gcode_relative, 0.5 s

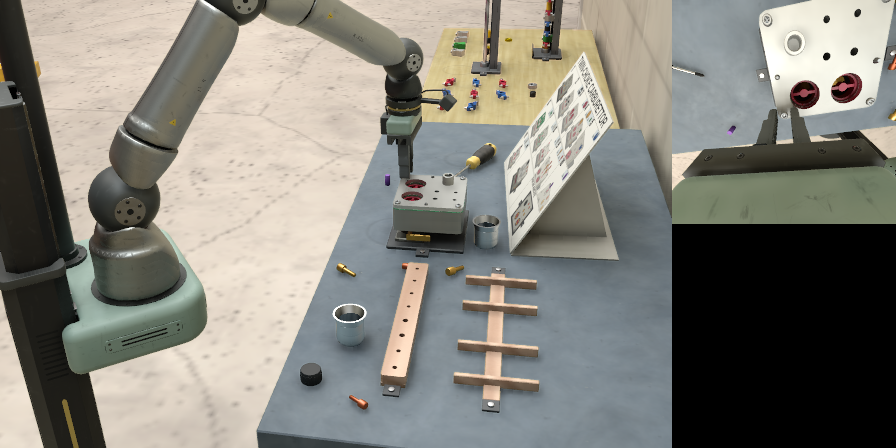R 591 9 102, 3 -2 -100, -67 -74 0, 18. Base. Camera -150 -1234 746, 37 80 -47, 90 -44 -4

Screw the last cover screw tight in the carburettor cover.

G91 G1 X0.0 Y-0.7 Z-0.1 A0.8 B0.7 C36.2 S18.3
